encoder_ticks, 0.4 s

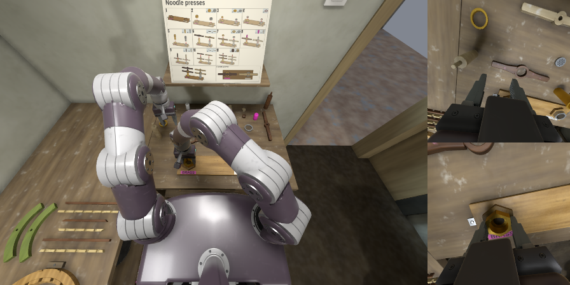R joints -48 40 18 89 0 34 49, 349 134 48, 0 -1 -100, -1 -100 1, 51. L joints 6 35 10 84 0 51 0, 521 234 152, 0 0 -100, 10 -99 0, 54. Torso joints 640. Base. Head 0 57. Camera 13 2 742, 54 0 -84, 0 -100 0
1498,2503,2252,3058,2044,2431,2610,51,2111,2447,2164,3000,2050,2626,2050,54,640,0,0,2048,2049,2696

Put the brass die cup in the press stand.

1498,2509,2255,3056,2044,2423,2611,41,2111,2447,2164,3000,2050,2625,2050,54,640,0,0,2048,2047,2696
